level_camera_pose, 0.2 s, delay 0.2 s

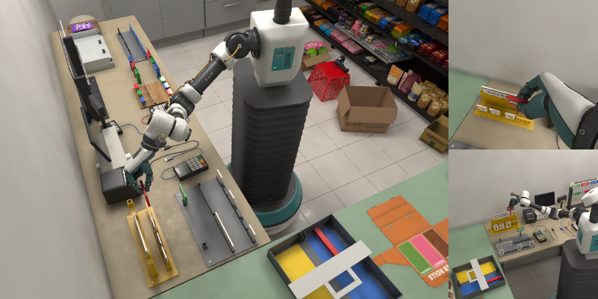R -260 887 604, 16 89 -43, -94 0 -34, 3, tips 15 36 124, 23 54 125, 6 55 125, -10 42 56, -22 42 51. Base. Camera 1139, 0 75 66, 100 0 0
R435722401516589457406500466003t500500500i500500500m500500500r500500500l500500500 B500500500

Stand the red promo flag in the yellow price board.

R420720407516589457406500466000t501515494i498492497m499492496r500499500
